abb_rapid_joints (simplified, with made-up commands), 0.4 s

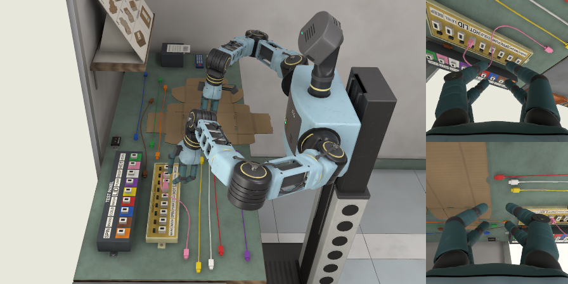R joints 71 70 -61 135 86 -98 -27, 378 -229 182, 15 1 -99, 1 100 1, 28, tips 18 -22 131, 19 22 131, -19 22 131, -19 -22 131. L joints 107 39 -102 115 83 -80 11, 474 105 180, 32 2 -95, -38 92 -11, 28, tips 18 22 131, 19 -22 132, -19 -22 131, -19 22 131. Torso joints 686. Base. Camera 428 1132 1173, -4 -77 -64, -100 3 4
T_ROB_R: MoveAbsJ [71.3,69.7,-61.0,135.2,85.6,-98.2,-26.8], v10, fine, tool0;
T_ROB_R: g_MoveTo 27.9;
T_ROB_R: Set_thumb [18.4,-22.1,131.3];
T_ROB_R: Set_index [18.6,22.0,131.2];
T_ROB_R: Set_middle [-18.6,21.7,130.9];
T_ROB_R: Set_ring [-18.6,-22.1,131.0];
T_ROB_L: MoveAbsJ [106.9,38.6,-101.9,115.2,82.8,-80.0,10.6], v10, fine, tool0;
T_ROB_L: g_MoveTo 27.9;
T_ROB_L: Set_thumb [18.3,21.9,131.1];
T_ROB_L: Set_index [18.6,-22.3,131.6];
T_ROB_L: Set_middle [-18.6,-22.2,131.3];
T_ROB_L: Set_ring [-18.6,21.9,131.2];
Set_torso [686.3];
Set_base [0.0,0.0,0.0];

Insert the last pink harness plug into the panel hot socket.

T_ROB_R: MoveAbsJ [71.3,69.6,-61.1,135.2,85.4,-98.2,-26.7], v10, fine, tool0;
T_ROB_R: Set_thumb [18.4,-21.6,131.2];
T_ROB_R: Set_index [18.6,22.1,131.2];
T_ROB_R: Set_middle [-18.6,21.4,131.0];
T_ROB_R: Set_ring [-18.6,-21.8,131.0];
T_ROB_L: MoveAbsJ [103.6,54.9,-108.2,114.9,84.8,-84.1,36.9], v300, fine, tool0;
T_ROB_L: Set_thumb [18.3,21.9,131.7];
T_ROB_L: Set_index [18.6,-22.2,131.6];
T_ROB_L: Set_middle [-18.6,-22.2,131.5];
T_ROB_L: Set_ring [-18.6,22.2,131.3];
Set_base [-0.2,0.1,0.0];
